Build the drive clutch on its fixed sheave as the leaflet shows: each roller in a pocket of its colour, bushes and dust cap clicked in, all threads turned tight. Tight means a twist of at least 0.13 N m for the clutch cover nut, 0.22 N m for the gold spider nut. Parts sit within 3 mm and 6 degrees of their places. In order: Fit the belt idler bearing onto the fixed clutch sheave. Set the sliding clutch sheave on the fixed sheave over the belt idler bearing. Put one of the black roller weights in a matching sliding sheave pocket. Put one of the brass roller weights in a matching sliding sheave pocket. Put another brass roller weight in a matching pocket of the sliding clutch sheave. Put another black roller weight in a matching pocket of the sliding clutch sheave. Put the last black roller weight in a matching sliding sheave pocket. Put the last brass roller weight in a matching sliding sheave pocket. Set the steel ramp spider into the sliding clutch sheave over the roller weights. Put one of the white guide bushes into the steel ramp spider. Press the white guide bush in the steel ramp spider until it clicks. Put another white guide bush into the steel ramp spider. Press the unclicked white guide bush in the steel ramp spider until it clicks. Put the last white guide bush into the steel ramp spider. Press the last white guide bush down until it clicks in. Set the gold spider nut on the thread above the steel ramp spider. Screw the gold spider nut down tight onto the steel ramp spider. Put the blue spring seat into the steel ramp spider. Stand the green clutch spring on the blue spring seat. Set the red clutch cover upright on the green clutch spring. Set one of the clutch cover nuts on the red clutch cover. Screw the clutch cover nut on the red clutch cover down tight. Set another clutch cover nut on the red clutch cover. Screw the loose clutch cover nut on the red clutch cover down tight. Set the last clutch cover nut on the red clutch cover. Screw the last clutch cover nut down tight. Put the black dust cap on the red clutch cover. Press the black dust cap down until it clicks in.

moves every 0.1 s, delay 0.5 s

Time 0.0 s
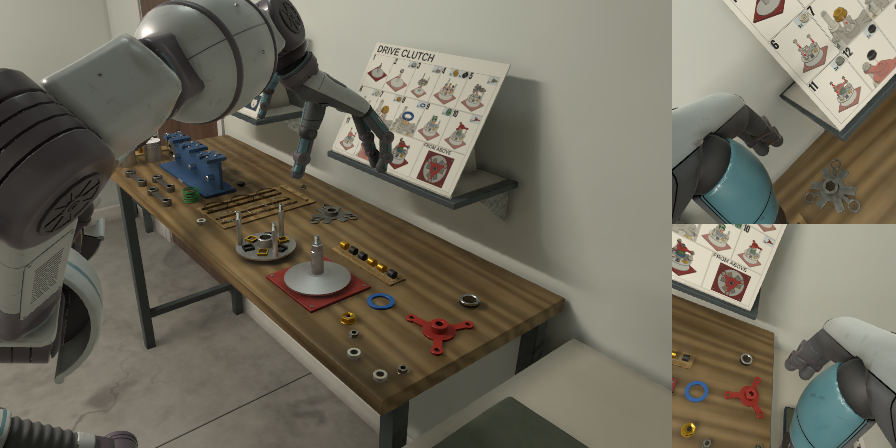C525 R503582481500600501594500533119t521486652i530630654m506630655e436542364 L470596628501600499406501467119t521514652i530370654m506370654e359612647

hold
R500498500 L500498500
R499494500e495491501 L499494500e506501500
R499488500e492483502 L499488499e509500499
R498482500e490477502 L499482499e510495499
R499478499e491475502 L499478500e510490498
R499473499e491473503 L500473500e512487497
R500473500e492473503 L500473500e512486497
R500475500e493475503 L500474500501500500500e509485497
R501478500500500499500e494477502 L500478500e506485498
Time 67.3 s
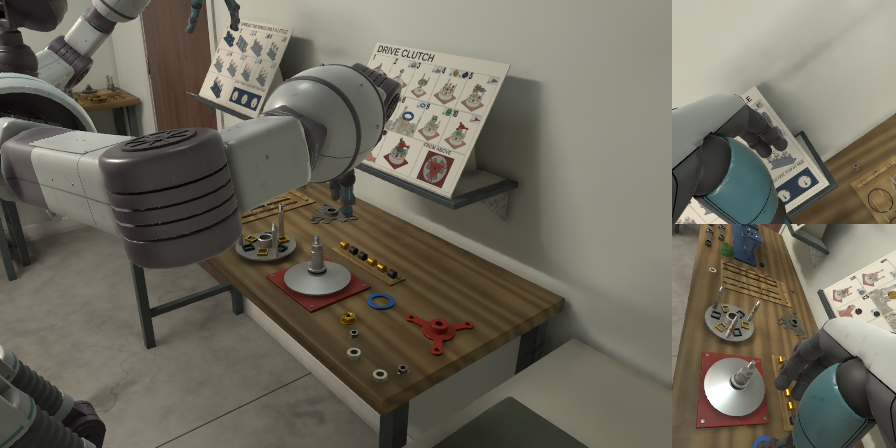C525 R509608500500600501488499599054t522521653i534595655m509595654e463558376 L417552675500600500414500449106t522507653i533383654m509379654e309573666

L516535461499511500500t500492499i500511500m500511500
L517535461499511499500t500490500i500505500m500511500e505515499
R500500500 L517535461499512500500t500489500i500505500m500505500
L517535460499512500500t500489500m500505500
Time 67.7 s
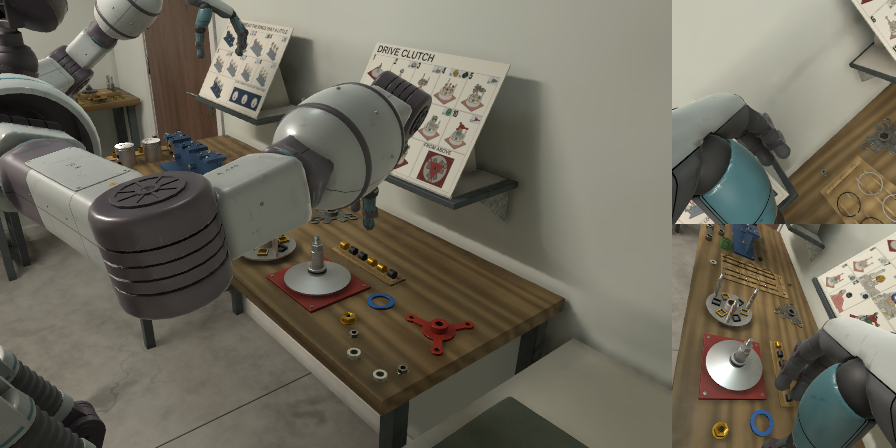C525 R517609490499600501488499599054t522520653i534595655m509595654e461566373 L424566659500600501407501463083t522497654i533396655m509392654e309580666

L517534460499511500500t499500500i500501500m500501500e517525497
L517536461499511500500t500491499i500506499m500507499
L517536461500512500500t500499500i501500500m500501500
L517535462500512500500t500495500i500499500
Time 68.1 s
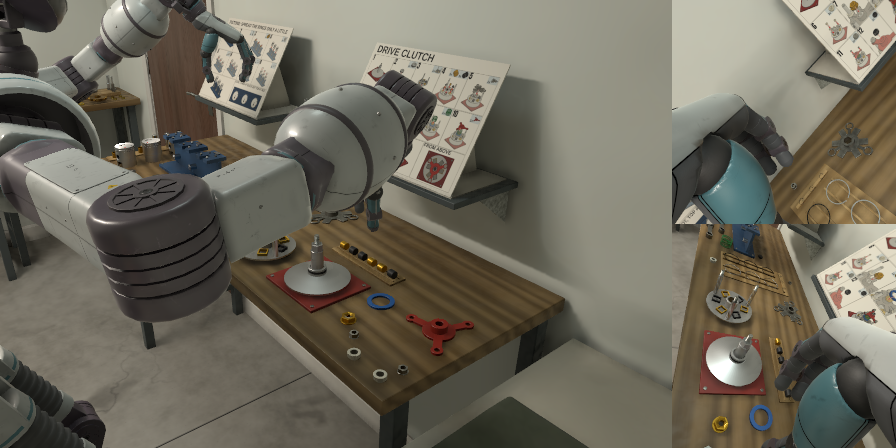C525 R518608489500600500488499599054t522520653i534595655m509595654e461567373 L432582641500600500402500481059t522485653i533406655m509405654e312587666

L517534460499511499500t500494500i500501500m500501500
L517535461499511499500t500497500i500499500m500499500
L516535460500511500500
L517535461500511500500
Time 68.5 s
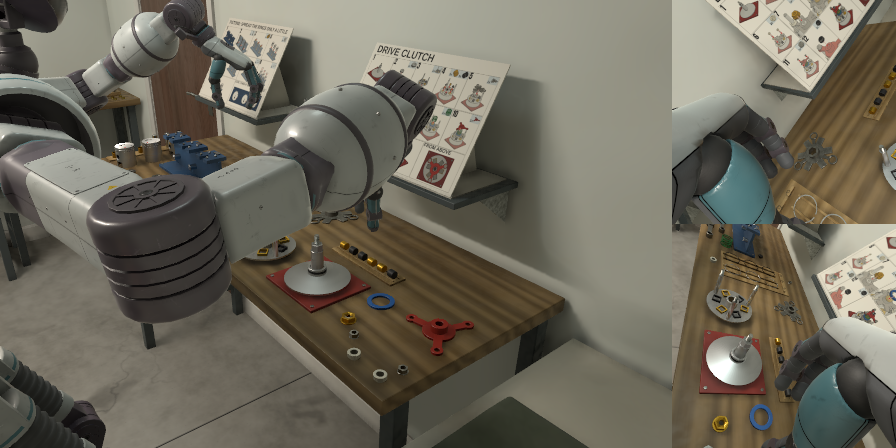C525 R518608489500600500488500599054t522521653i534595655m509595654e461566373 L439596625500600500400500497049t522479653i534409654m509409654e319596664

L517535461500511500500
L517535461500512500500
L516534461500512500500
L516533462499511499500e521519489
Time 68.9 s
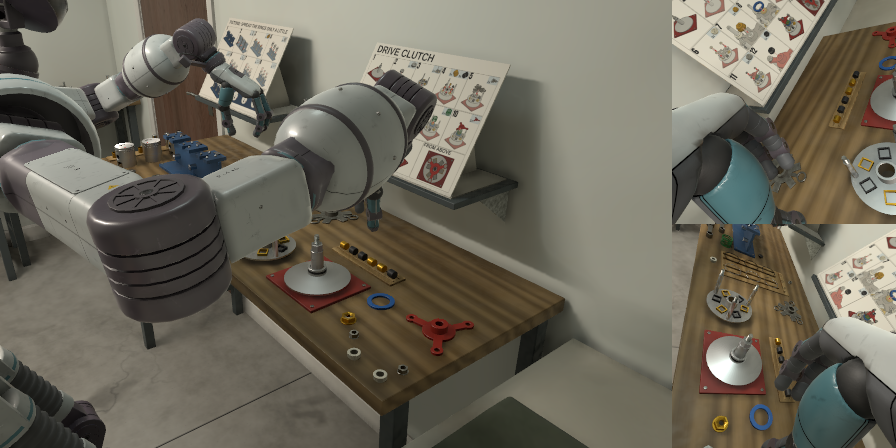C525 R518608489500600500488500599054t522521653i534595655m509595654e461566373 L445609611501600500401501511047t522476653i534408654m509408654e328605662

L515531464499510499500
L512526472500508500500
L509518480500506500500
L505509489
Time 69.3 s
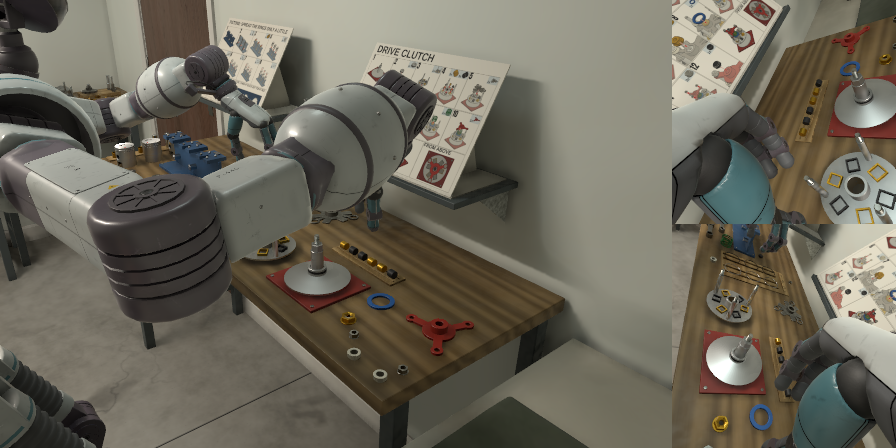C525 R518608489500600500488500599054t522521653i534595655m509595654e461566373 L453624593500600500404500528048t522476653i534408654m509408654e338614658

L501504496
hold
hold
hold
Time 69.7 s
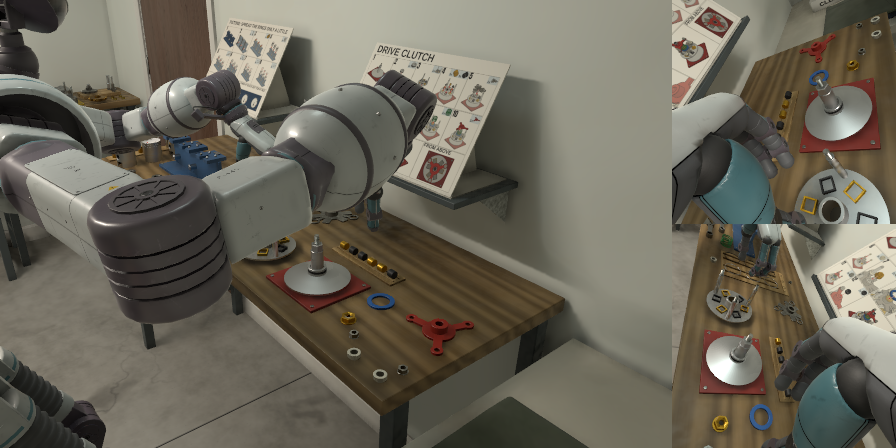C525 R518608489500600500488500599054t522521653i534595655m509595654e461567373 L457633583500600500407500538048t522476653i534408654m509408654e345620654

hold
L500512499
L499523498
L499531499499500500500
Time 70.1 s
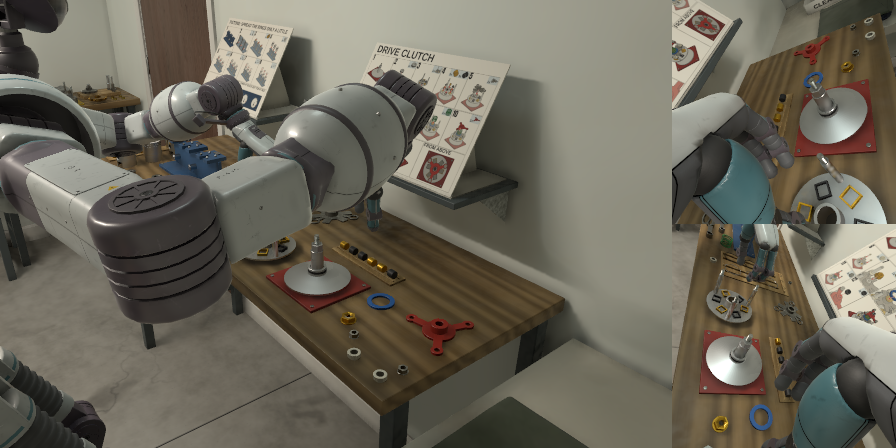C525 R518608489500600500488500599054t522521653i534595655m509595654e461567373 L457634582501600500408501538048t522476653i534408654m509408654e345621653

L500529500
L500529500
L499526500
L500524500
L500524500
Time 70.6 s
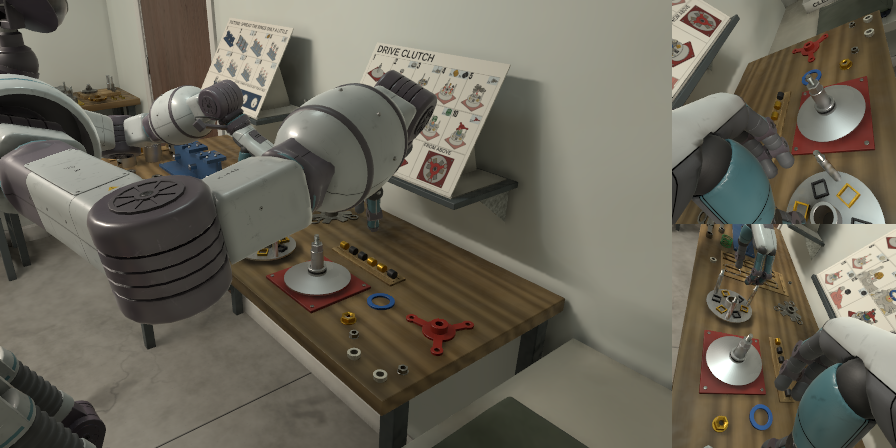C525 R518608489500600500488499599054t522521653i534595655m509595654e461567373 L457640581500600500408500538048t522476653i534408654m509408654e343625652

L500524500
L499524500
L500523500
L500520500
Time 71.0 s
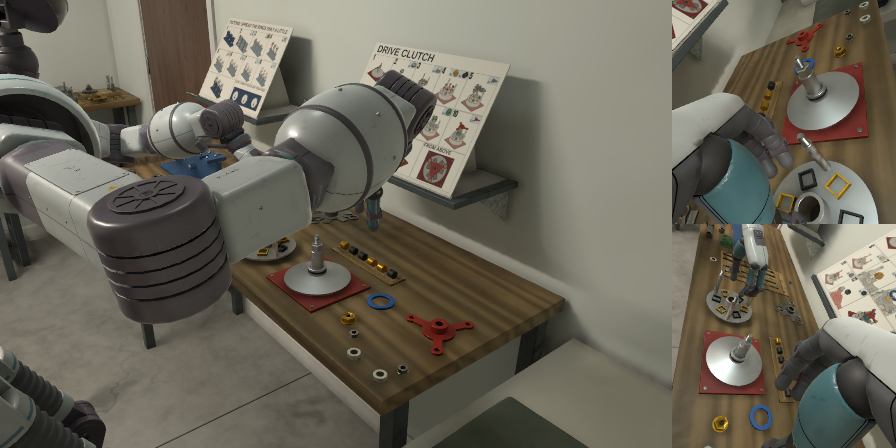C525 R518608489500600501488499599054t522521653i534595655m509595654e461567373 L457652581501600499408501538048t522476653i534408654m509408654e340630650

L500512500
hold
hold
hold
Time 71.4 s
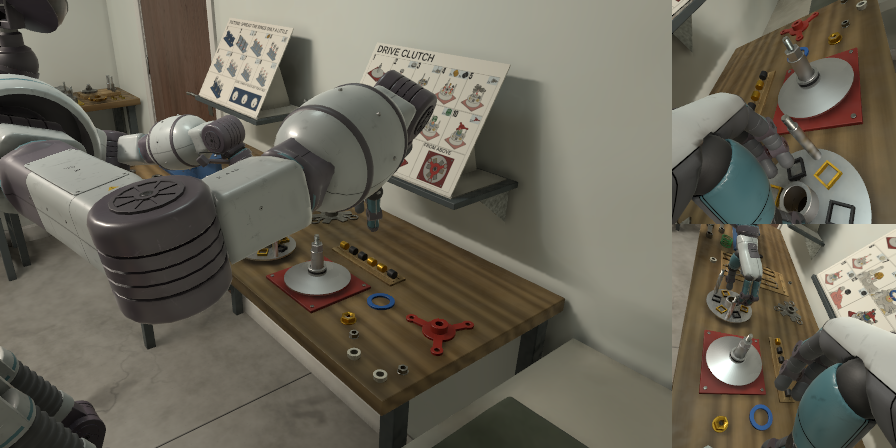C525 R518608489500600501488499599054t522521653i534595655m509595654e461567373 L457662581501600499408501538048t522476653i534408654m509408654e337634648

L500500500t500499500i500501500m500501500
Lt500496500i500504500m500505500
hold
Lt500496500i500504500m500505500
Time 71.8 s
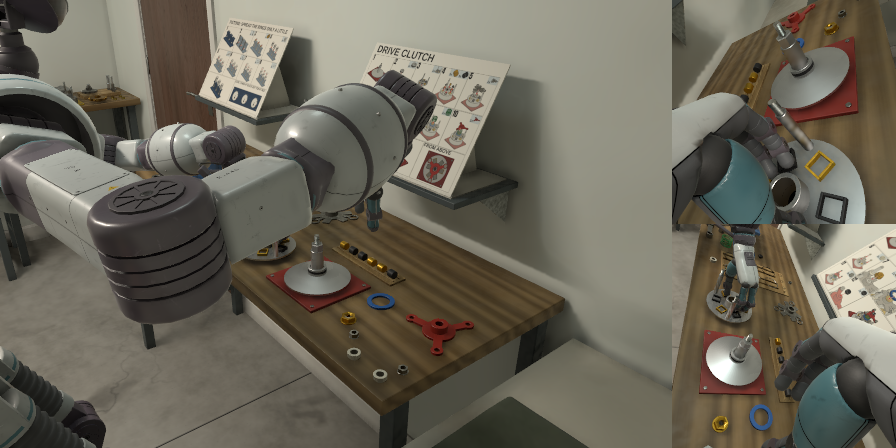C525 R518608489500600501488499599054t522521653i534595655m509595654e461567373 L457666581501600499408501538048t522476653i534408654m509408654e336635648

Lt500496500i500504500m500505500
Lt500501500i500504500m500505500
Li500504500m500505500
Li500504500m500499500
Li500504500
Li500505500
